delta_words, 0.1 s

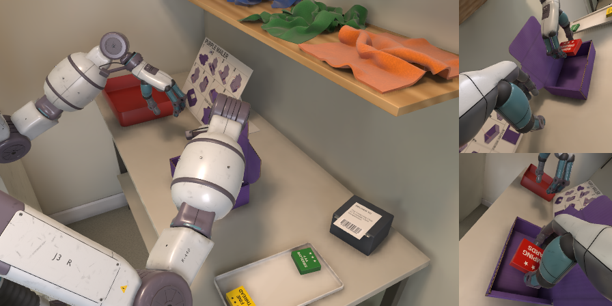R -62 646 862, 0 100 0, -32 0 95, 61, tips 21 15 153, 30 95 154, 6 96 155. L -213 584 1077, 15 98 10, -96 12 27, 50, tips 21 -23 153, 30 -93 154, 6 -93 154. Base. Camera 779, -1 58 82, 100 1 0

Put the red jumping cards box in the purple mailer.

R left 6 down 20 away 39 tipaway 1 ccw 10 close 14t501518498i500489498m500493499 L up 1 tipaway 0t500501501i500501500
